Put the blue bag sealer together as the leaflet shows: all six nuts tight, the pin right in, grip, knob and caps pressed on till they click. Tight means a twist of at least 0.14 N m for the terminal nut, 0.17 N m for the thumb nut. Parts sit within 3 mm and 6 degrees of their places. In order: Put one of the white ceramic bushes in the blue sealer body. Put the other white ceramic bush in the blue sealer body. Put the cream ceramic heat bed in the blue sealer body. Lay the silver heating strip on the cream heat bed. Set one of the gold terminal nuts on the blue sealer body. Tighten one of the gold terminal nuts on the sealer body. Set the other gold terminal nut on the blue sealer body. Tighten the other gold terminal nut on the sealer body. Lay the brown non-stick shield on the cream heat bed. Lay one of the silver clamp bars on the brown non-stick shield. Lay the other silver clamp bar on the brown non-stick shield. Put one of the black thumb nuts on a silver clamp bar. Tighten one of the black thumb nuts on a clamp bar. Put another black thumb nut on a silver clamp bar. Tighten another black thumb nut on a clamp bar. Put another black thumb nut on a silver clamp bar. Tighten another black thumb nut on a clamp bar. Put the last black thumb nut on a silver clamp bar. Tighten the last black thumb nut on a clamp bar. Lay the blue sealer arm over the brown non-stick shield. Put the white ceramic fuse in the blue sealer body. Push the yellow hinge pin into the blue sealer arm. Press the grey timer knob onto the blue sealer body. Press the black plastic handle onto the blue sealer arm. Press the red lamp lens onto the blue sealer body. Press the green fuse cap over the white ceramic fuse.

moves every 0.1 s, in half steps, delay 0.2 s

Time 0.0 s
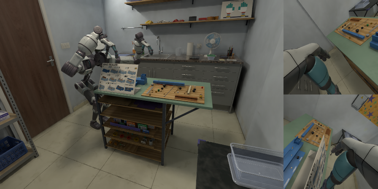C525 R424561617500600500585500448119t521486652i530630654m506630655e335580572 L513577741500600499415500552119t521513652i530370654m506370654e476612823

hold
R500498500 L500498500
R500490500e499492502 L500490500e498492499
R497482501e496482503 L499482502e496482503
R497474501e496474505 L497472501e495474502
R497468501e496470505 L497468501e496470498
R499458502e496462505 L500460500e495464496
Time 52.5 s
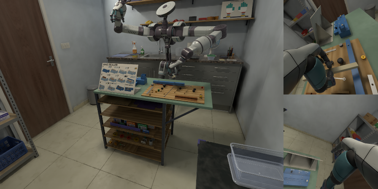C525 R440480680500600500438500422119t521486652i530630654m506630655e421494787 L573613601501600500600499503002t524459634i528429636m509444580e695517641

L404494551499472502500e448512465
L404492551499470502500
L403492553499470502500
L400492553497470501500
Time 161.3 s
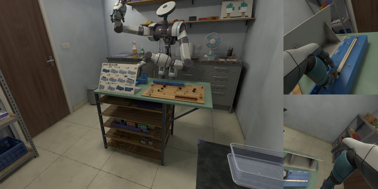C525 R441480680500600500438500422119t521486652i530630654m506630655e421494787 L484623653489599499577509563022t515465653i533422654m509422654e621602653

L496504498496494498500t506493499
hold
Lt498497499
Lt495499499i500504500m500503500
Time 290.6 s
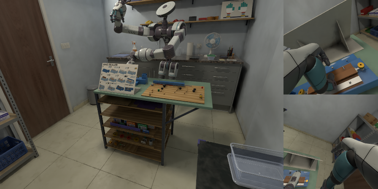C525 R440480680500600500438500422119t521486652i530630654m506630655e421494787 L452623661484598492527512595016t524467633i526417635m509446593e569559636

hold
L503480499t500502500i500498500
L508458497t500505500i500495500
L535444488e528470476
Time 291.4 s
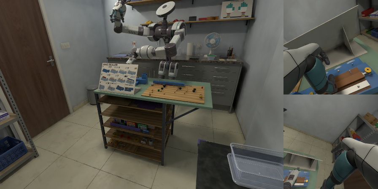C525 R440480680500600500438500422119t521486652i530630654m506630655e421494787 L459613658484598492527512595023t524472633i526412635m509446593e575554631

L624514465500500496500e618492469
L623516467501500494500e621490475
L623512467503502495500e625486481
L623514467503502495500e630482486
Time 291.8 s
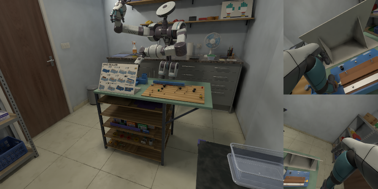C525 R440480680500600500438500422119t521486652i530630654m506630655e421494787 L485614651486599492528511595023t524472633i526412635m509446593e599552623

L626514466503502495500e631482493
L622510464e631476500
L624514465503500495500e633474510
L621512466503502495500e634470517
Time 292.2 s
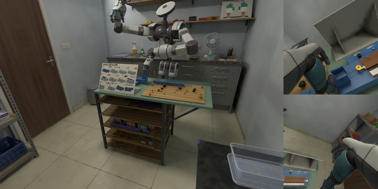C525 R440480680500600500438500422119t521486652i530630654m506630655e421494787 L511616644489599494530510595023t524472633i526412635m509446593e626549620

L621512466503502495500e634466526
L625516468e634466535
L621510466502500496500e633460543
L623512467502502496500e629458555
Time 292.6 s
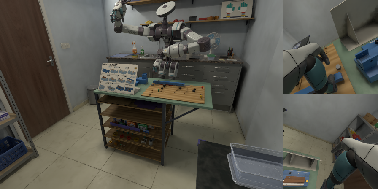C525 R440480680500600500438500422119t521486652i530630654m506630655e421494787 L537619637492600495532507595023t524472633i526412635m509446593e655543623

L623512467500502496500e626454562
L623512467502500496500e619452567
L621512466502500496500
L623514467502502496500
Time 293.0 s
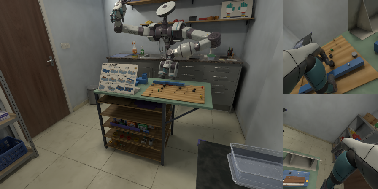C525 R440480680500600500438500422119t521486652i530630654m506630655e421494787 L564621630494600495533506594023t524472633i526412635m509446593e683534634

L622510464502502496500
L622510464502500496500
L621512468502500496500
L610518471
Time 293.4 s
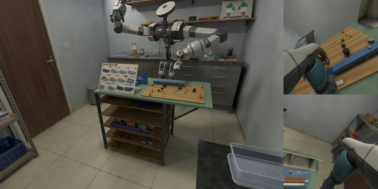C525 R440480680500600500438500422119t521486652i530630654m506630655e421494787 L590624622497600497534504594023t524472633i526412635m509446593e706523651

L592526476501500498500
L554534484501500498500
L521536493
L504522497
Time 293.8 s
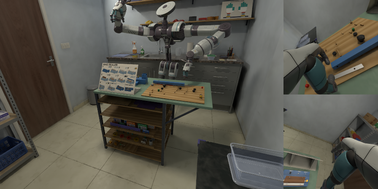C525 R440480680500600500438500422119t521486652i530630654m506630655e421494787 L613628616498600497534503594023t524472633i526412635m509446593e719514665

L500508500
hold
hold
hold
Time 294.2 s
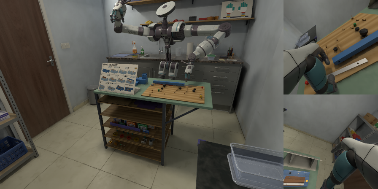C525 R440480680500600500438500422119t521486652i530630654m506630655e421494787 L616633615499600498534503594023t524472633i526412635m509446593e718514665

hold
L500514496500502500500t500497500i500503500
L500530491t500495500i500505500
L503546490
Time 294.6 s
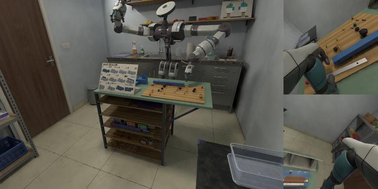C525 R440480680500600500438500422119t521486652i530630654m506630655e421494787 L616633615499600497534503594023t524472633i526412635m509446593e718514665

L503554490i500505500
L501546494i501504500
L499530497t500499500i501504500
L500514500t500498500i501504500
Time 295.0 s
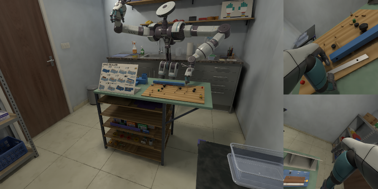C525 R440480680500600500438500422119t521486652i530630654m506630655e421494787 L616642613499600498535503594015t524467633i526417635m509446593e715518660

Lt500496500i500504501
Lt500496500i500504501
Lt500496500i500505500
Lt500497500i501506500
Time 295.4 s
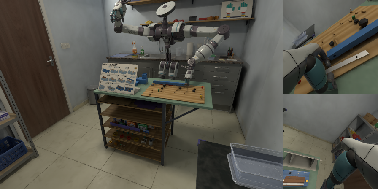C525 R440480680500600500438500422119t521486652i530630654m506630655e421494787 L616646613499600498535503594010t524465633i527422635m509446593e713519658

Lt500497500i501505500
Lt499497500i500502500
Lt500501500
Lt500498498i500504498m500500499
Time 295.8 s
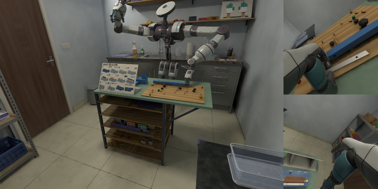C525 R440480680500600500438500422119t521486652i530630654m506630655e421494787 L616646613499600497535503594003t524461634i527429636m509446593e713519658

Lm500500497
Lt500496498i501505498m500501496
Lm500500496
Lt501495499i501505498m500500496
Lm500500496
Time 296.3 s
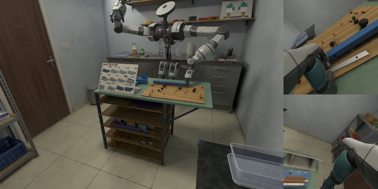C525 R440480680500600500438500422119t521486652i530630654m506630655e421494787 L616646613499600497535503594002t524460633i527430636m509446589e713519659

Lt501494498i501506497m500500497
L503502499t500493498i501507497m500500497
L512502495
L521502488t501492497i502508496m500499497
